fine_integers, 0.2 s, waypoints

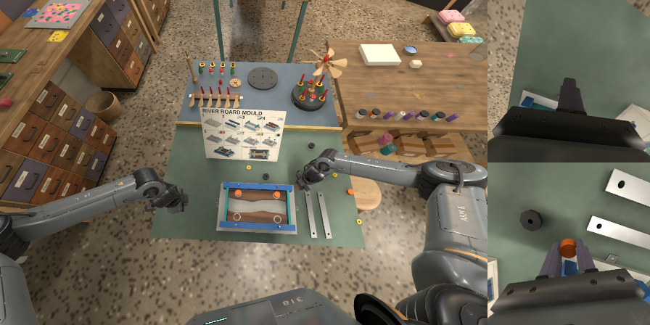R 379 -349 867, 0 0 -100, -96 -27 0, 29. L 384 233 952, 0 0 -100, 100 1 0, 0. Base. Head -12 67. Camera 217 -12 1706, 38 -8 -92, -20 -98 0
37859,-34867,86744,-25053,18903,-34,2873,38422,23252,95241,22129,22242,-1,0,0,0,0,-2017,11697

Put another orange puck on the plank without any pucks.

37456,-33354,90844,-25083,18896,4,0,38418,23230,95239,22130,22242,0,8,0,13,-4,-2025,11696
